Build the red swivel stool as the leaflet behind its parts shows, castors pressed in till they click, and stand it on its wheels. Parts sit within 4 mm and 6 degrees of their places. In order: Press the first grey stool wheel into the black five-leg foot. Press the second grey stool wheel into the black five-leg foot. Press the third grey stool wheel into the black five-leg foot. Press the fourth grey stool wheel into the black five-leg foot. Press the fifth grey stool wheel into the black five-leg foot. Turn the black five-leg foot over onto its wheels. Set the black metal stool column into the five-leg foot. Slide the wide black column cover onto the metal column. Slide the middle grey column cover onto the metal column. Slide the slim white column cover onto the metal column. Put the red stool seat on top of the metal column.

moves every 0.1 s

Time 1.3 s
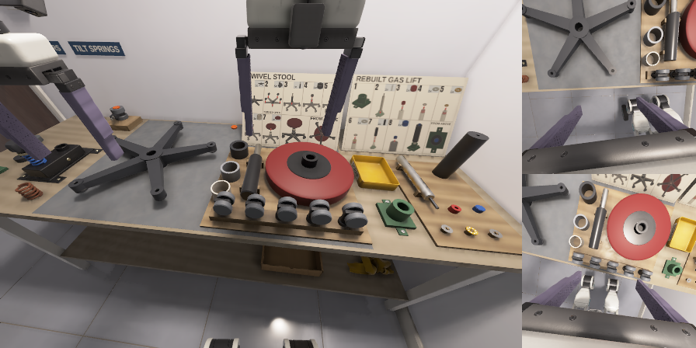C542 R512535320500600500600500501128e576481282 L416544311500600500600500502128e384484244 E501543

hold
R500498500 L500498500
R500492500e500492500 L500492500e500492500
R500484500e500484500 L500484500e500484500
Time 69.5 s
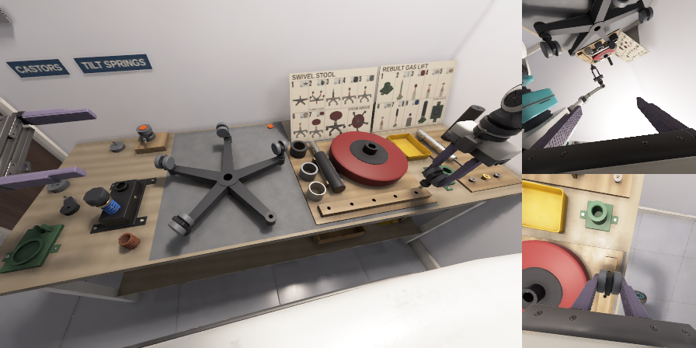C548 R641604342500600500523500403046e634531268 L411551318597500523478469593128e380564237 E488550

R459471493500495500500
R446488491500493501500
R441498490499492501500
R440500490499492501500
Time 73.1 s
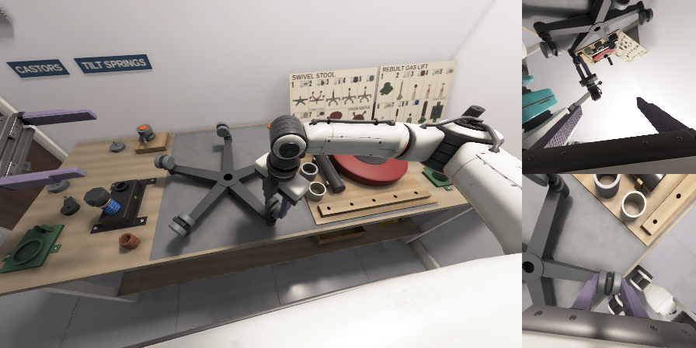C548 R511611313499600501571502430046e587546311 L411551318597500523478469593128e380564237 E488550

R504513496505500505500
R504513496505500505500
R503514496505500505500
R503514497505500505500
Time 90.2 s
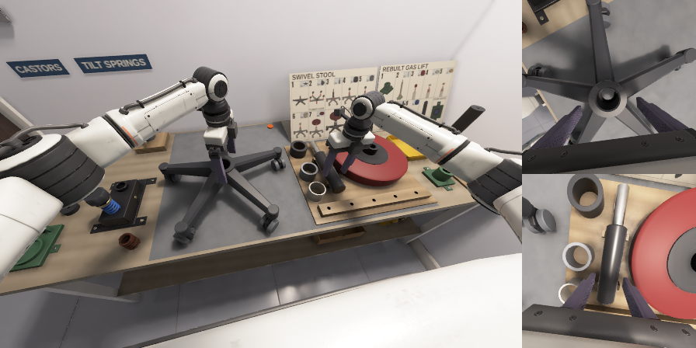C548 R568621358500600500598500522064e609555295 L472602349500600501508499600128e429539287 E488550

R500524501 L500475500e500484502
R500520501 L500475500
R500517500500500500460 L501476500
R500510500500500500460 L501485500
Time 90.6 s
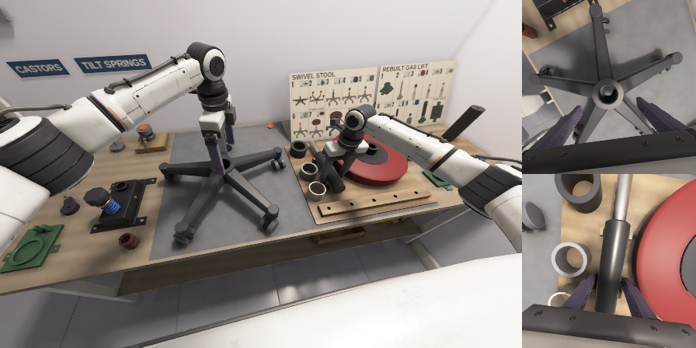C548 R568630358500600499598500521060e608558295 L472592350500600501508499600128e429533288 E488550

R500504500500500500460 L500495500
R500501500501500500460
R500501500501500500490
R500501500500500500490
R500501500500500500490
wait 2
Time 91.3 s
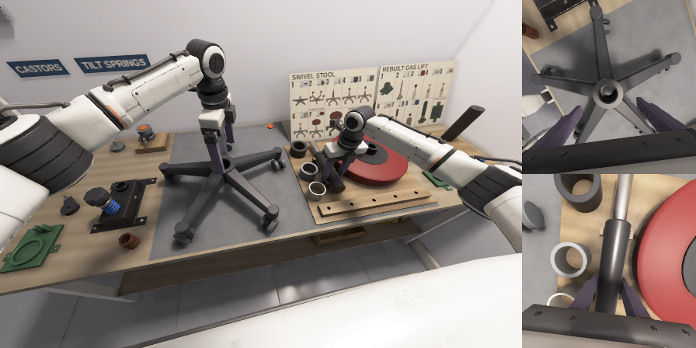C548 R568630358500600499598500521049e608559295 L472591349500600501508499600128e429533288 E488550

R500483500 L491485493
R499464500 L480472485
R493446503504499502500 L465476474
R483440502507496505500 L455488465e443499479
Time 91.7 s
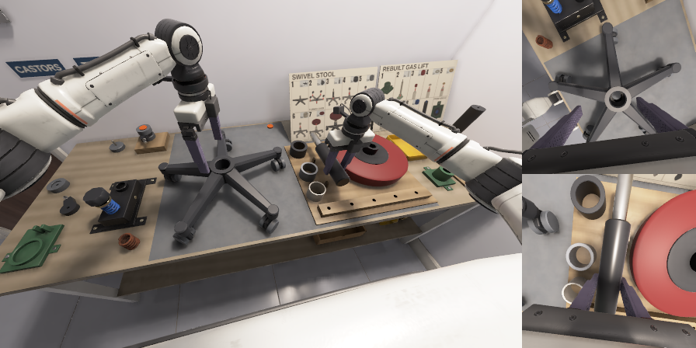C548 R566615358499600501597501522049e609555296 L461583341500600501508499600128e418530284 E488550

R470449502511491511500e513486494 L450495462
R457460502515487516500e516491488 L449496461
R451467501517486518500e515497486 L450496461e449495464
R448468500517486519500e512501487 L450497461e454495461
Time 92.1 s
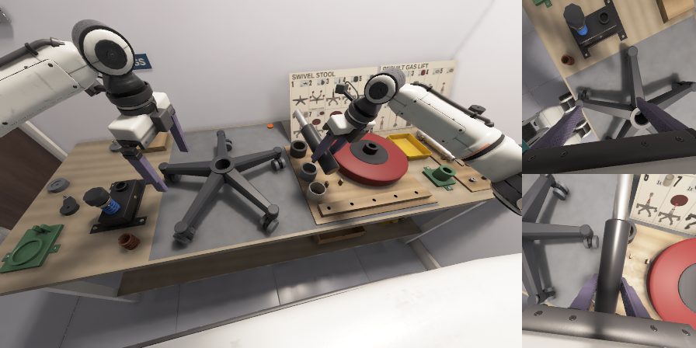C548 R551600358478596516591515539049e614551292 L442581326500600502508498600128e394530270 E488550

R446468501517486519500e509503489 L450495461e458498458
R445470500518486519500e505506491 L450496461e463501455
R444474499518486519500e502509493 L450496461e467500452
R443476498518485519500 L450497461
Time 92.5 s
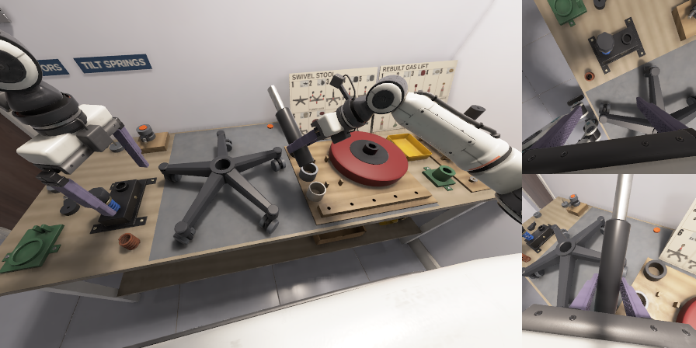C548 R524588357444577530571526565049e616554289 L418579307500600501508499600128e377529249 E488550

R444480497517485519500 L451496462
R446482498517486519500 L454496464
R446486497518486519500 L462497471
R445489496518486519500 L472498478
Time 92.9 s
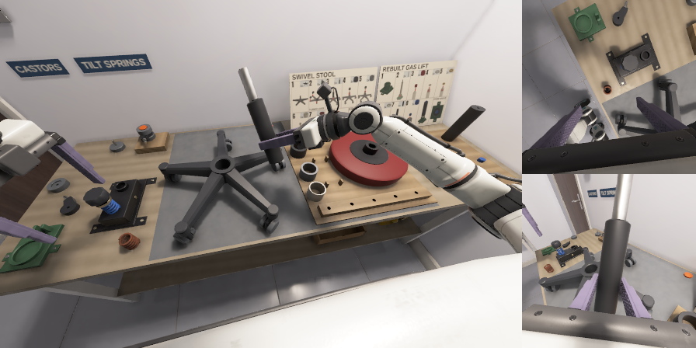C548 R500582355418549530546524586049e612563288 L400577292500600501508499600128e369529228 E488550

R445492496517486519500 L485499488
R444493495517486519500 L495499496
R444495495517486519500
R446496494516487518500
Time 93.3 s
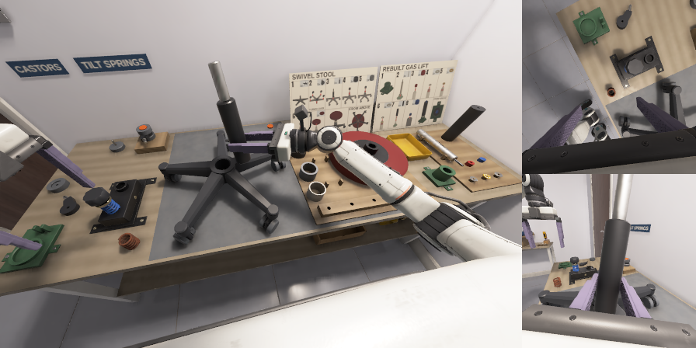C548 R475580352403517518520511597049e596579288 L398577290500600501508499600128e368529224 E488550

R454497494514489516500
R464497494511491512500
R480497496506495507500
R493496498
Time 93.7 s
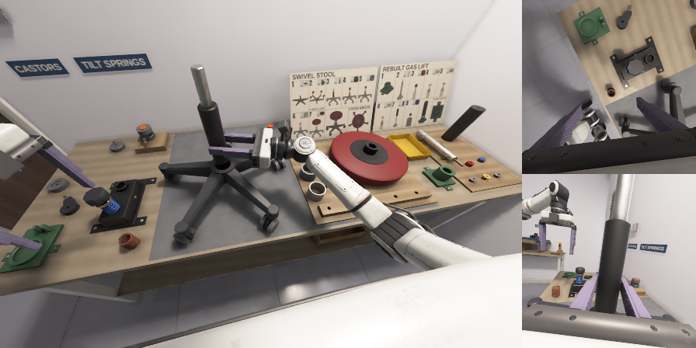C548 R463579350400501508508500600049e577589286 L398577290500600500508500600128e368529224 E488550

hold
hold
hold
hold
R500505499501500501500
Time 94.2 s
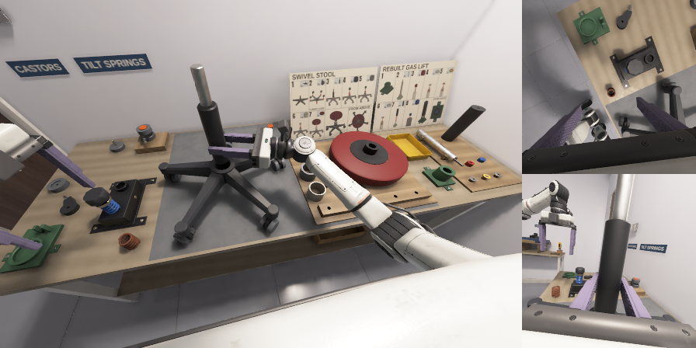C548 R463579350400501508508500600049e577589286 L398577290500600500508500600128e368529224 E488550

R501511498501500502500
R501513498
R500511499
R499511499500500501500
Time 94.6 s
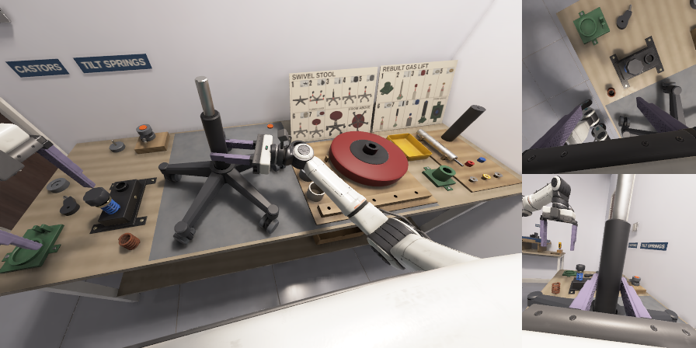C548 R463586350400499508508500600049e575591284 L398577290500600500508500600128e368529224 E488550

R500512499
R500514499
R500517499
R500518499
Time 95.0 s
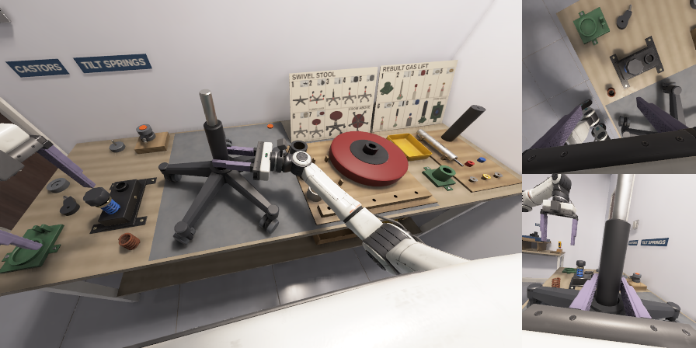C548 R463593350400499509509500600049e572593282 L398577290500600500508500600128e368529224 E488550

R500516499e496501499
R500509499
hold
hold
hold
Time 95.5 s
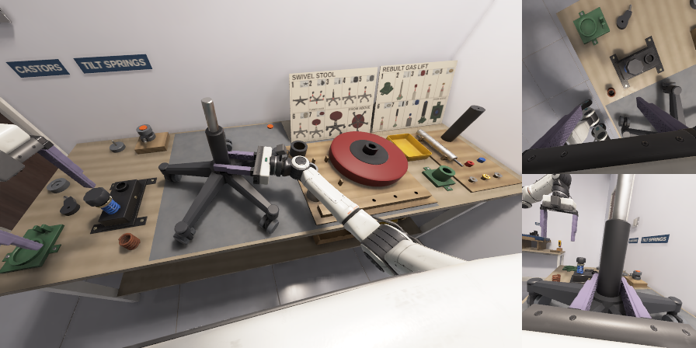C548 R463597350400499509509500600049e571594281 L398577290500600500508500600128e368529224 E488550

R500500499500500500526
hold
hold
hold
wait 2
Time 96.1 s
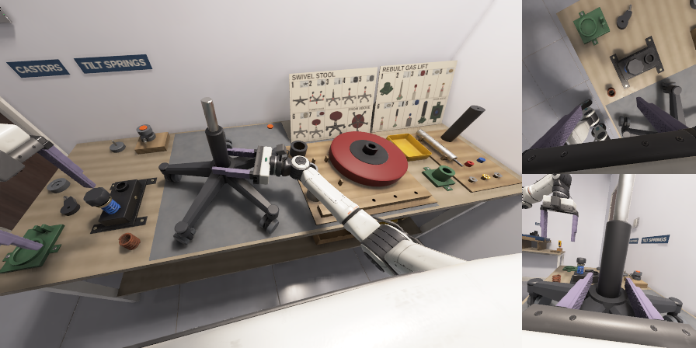C548 R463597350400499509509500600075e571594281 L398577290500600501508499600128e368529224 E488550

R509498500
R523491498
R539488499500501499518
R550488502499502497500
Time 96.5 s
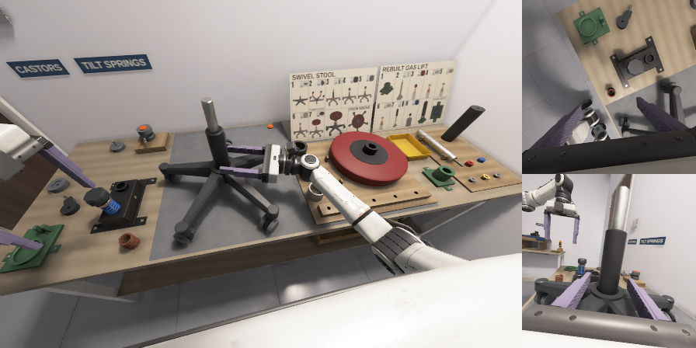C548 R470594349400499509509500600086e579593279 L398577290500600501508499600128e368529224 E488550

R553495510497506494500e544488493 L500500500
R553507522494512489500
R552516529492515486500
R552518531492515485500
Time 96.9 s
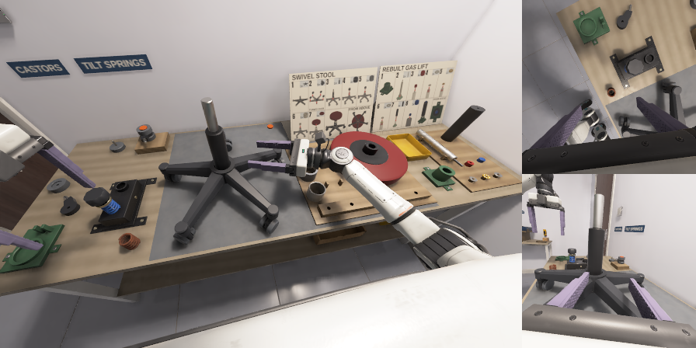C548 R495596358404516524525505597093e598587277 L398577290500600501508499600128e368529224 E488550

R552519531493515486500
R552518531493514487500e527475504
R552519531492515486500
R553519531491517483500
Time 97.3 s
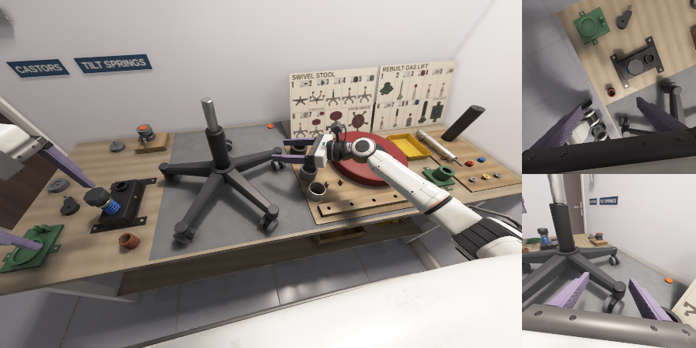C548 R515603370415536539544507589093e610576279 L398577290500600501508499600128e368529224 E488550

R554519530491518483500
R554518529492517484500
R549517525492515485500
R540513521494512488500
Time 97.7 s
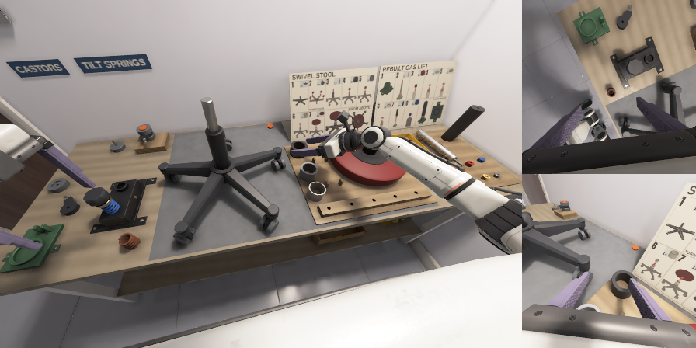C548 R540612385442562553569502573093e614566283 L398577290500600501508499600128e368529224 E488550

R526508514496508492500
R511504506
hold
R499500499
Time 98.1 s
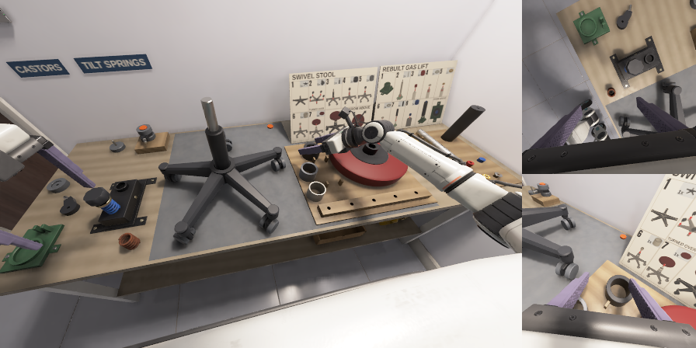C548 R548614389450568554574500568093e614565285 L398577290500600501508499600128e368529224 E488550

hold
R507501499
R519504498500501500500
R525508500
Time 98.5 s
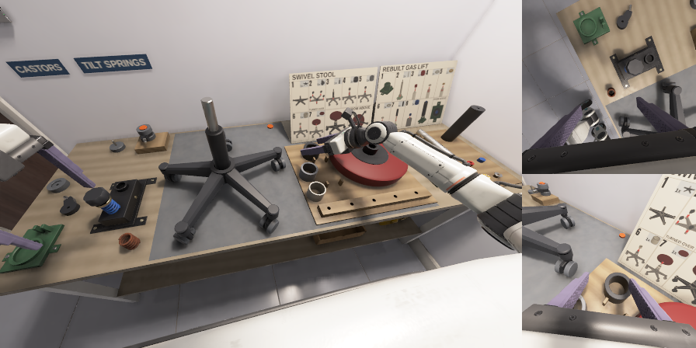C548 R550614389450568554574500568093e615564283 L398577290500600501508499600128e368529224 E488550

R522513503
R510517508499500500500
R495521514
R487520517
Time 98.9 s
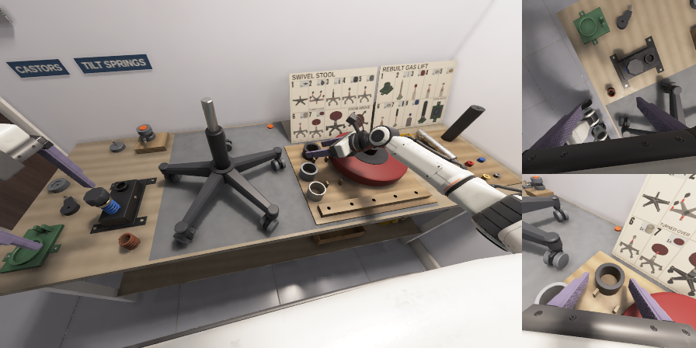C548 R555622392451568554574501567093e612567285 L398577290500600501508499600128e368529224 E488550

R486518515
R491513510500500500460
R496507505501500500460
R499502502501501500460
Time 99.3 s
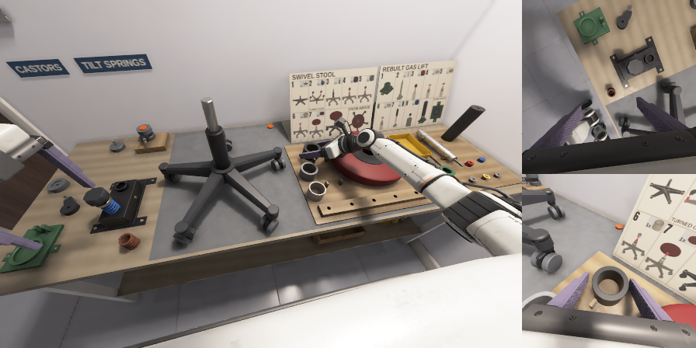C548 R551627396450568554574501567093e605571289 L398577290500600501508499600128e368529224 E488550

hold
R500500500500500499460
R500500500499500500490
R500500500499500500490
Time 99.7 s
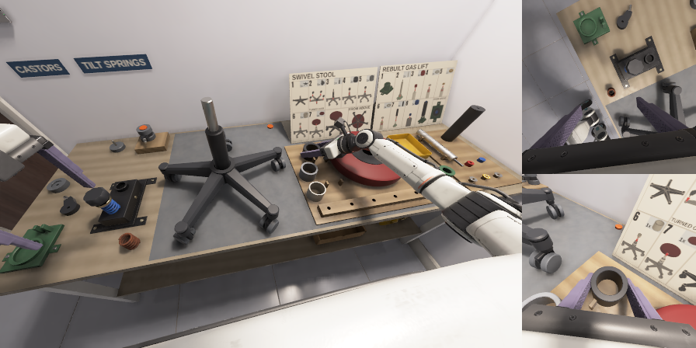C548 R551628397451568554574500567072e605570289 L398577290500600501508499600128e368529224 E488550

R500500500500500500490
hold
hold
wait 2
R501483500
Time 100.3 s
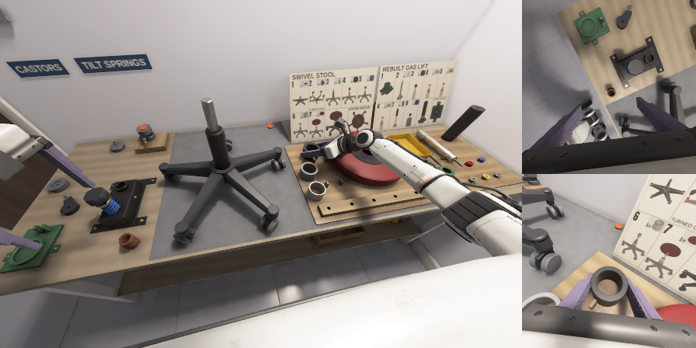C548 R551628397451568554574500567072e605571289 L398577290500600501508499600128e368529224 E488550

R500465500
R495451498e514480502
R489447495500499500500
R480448490500498500500
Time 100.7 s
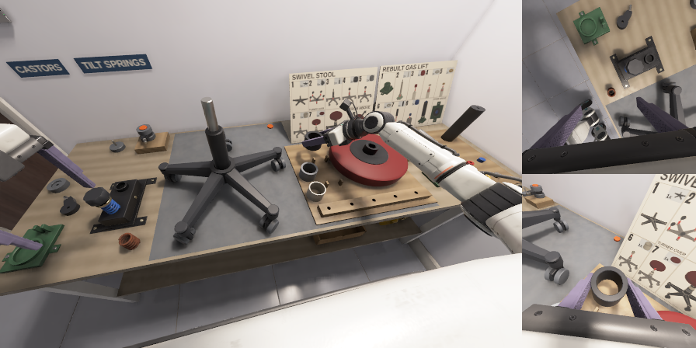C548 R549609396451568554574500567072e611563290 L398577290500600500508500600128e368529224 E488550

R470452486500497500500
R465456484500497500500
R464458483500497501500
R463458482500497501500
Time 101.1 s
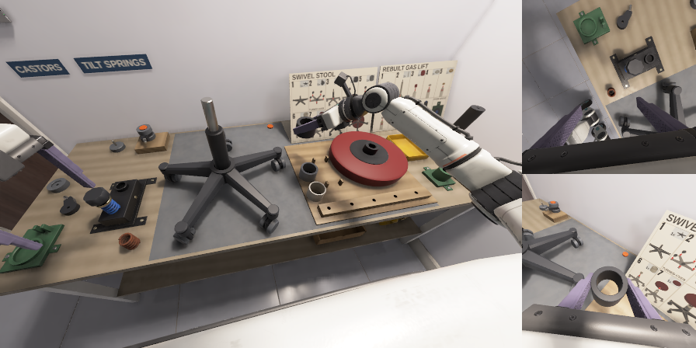C548 R537591390450568553572500569072e611558292 L398577290500600500508500600128e368529224 E488550

R462457482500497500500
R462458482500497500500
R463458483500497500500
R462458483499497500500
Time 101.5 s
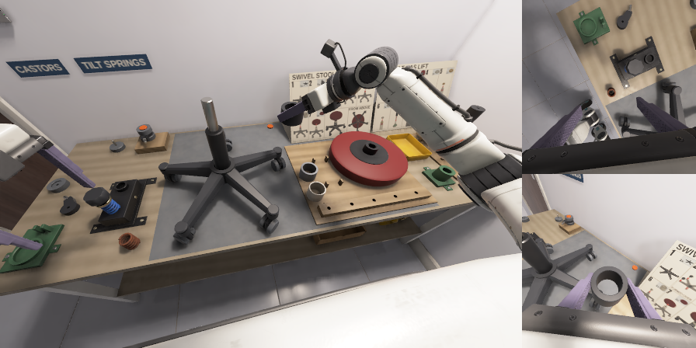C548 R519570380447568551569500572072e605554299 L398577290500600500508500600128e368529224 E488550

R462458482499497500500
R462458482500497501500e478481520
R463458482500497501500
R461461481500497500500
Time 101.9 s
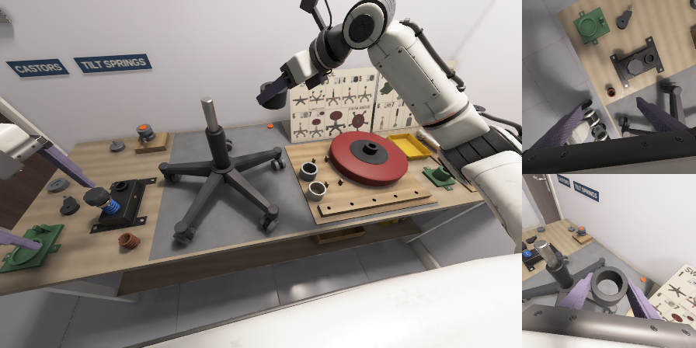C548 R503551372445568548566500575072e594546308 L398577290500600500508500600128e368529224 E488550

R457465480500497500500
R454471479500497500500
R452477477500497501500
R450484476501497501500
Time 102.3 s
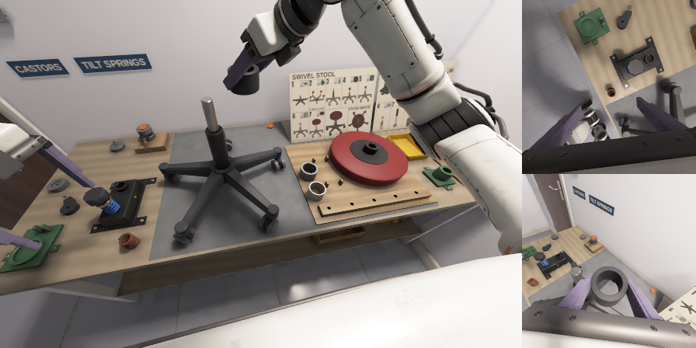C548 R486539364443569546563500578072e578538315 L398577290500600500508500600128e368529224 E488550

R451490476501497500500
R458496480500497500500
R467500484
R482500492
